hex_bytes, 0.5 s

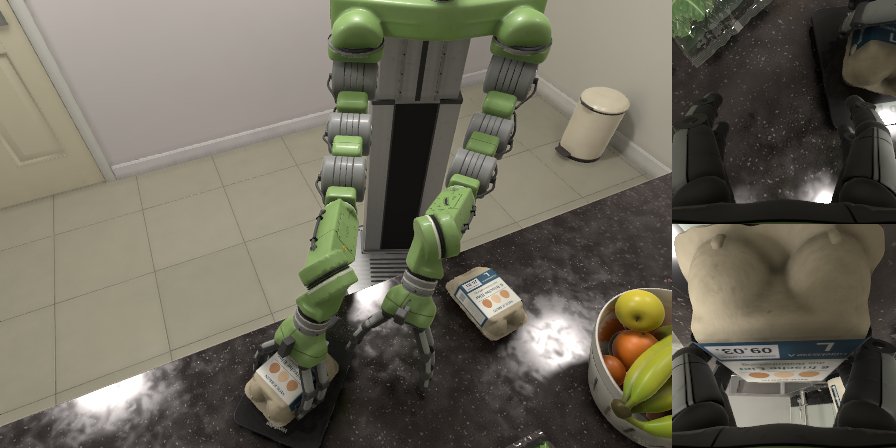R -102 805 317, -33 88 -34, 71 0 -70, 100, tips 18 -60 147, 18 56 147, -18 58 147, -18 -57 148. L 91 791 359, -30 80 -52, -87 0 49, 126, tips 18 74 147, 18 -74 147, -18 -74 147, -18 74 147. Camera 860, -1 75 66, 100 1 0

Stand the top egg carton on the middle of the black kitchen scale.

8008008008077FF7FE23A8007667FC8008B37FD8008C07FB8007487FC800800800800800800000800800800800800800800800800800800800
